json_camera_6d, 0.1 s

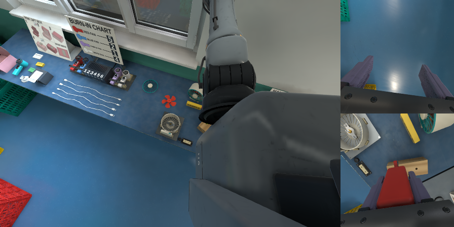R 233 -46 801, -2 36 93, 67 -69 28, 46. L -192 670 615, -13 33 94, 50 -79 35, 94. Base. Head -86 69. Camera 1014, 0 -36 -93
{"right": {"position": [0.233, -0.046, 0.801], "rotation": [-0.742, -0.631, 0.226, 0.670, -0.689, 0.276], "gripper": 0.046}, "left": {"position": [-0.192, 0.670, 0.615], "rotation": [-0.855, -0.515, 0.066, 0.504, -0.792, 0.345], "gripper": 0.094}, "base": [0.000, 0.000, 0.000], "head": [-1.499, 1.200]}

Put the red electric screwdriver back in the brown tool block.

{"right": {"position": [0.290, -0.048, 0.814], "rotation": [-0.724, -0.649, 0.233, 0.689, -0.673, 0.269], "gripper": 0.037}, "left": {"position": [-0.192, 0.670, 0.615], "rotation": [-0.854, -0.515, 0.066, 0.504, -0.791, 0.346], "gripper": 0.094}, "base": [0.000, 0.000, 0.000], "head": [-1.499, 1.200]}
